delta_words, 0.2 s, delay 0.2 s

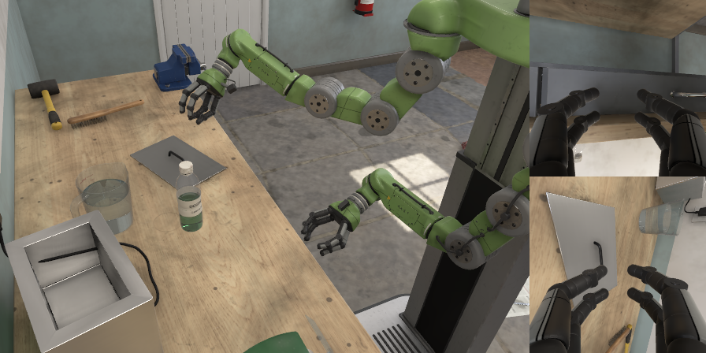R -201 643 1161, -53 64 -55, -45 -76 -46, 26, tips 18 -21 147, 18 21 146, -18 21 147, -18 -21 146. L 158 867 871, -75 37 -55, 59 0 -81, 50, tips 18 33 147, 18 -33 147, -18 -33 147, -18 33 147. Camera 1683, 1 60 80, 100 -2 0

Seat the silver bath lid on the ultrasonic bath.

R left 5 down 38 near 5 close 2t500501500i500499500m500499500r500501500 L open 1i500500500m500500500r500500500
